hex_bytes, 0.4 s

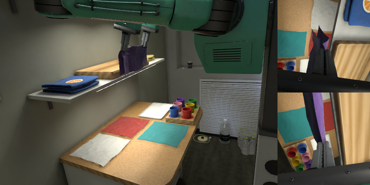R 25 52 1033, -29 94 16, -82 -33 46, 2. L -72 50 865, -29 94 16, -82 -33 46, 2. Base. Camera 601, -3 30 95, 100 10 0

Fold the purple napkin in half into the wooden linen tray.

5959A37946498027D9FFF58399079564881F7E9FFF800800800
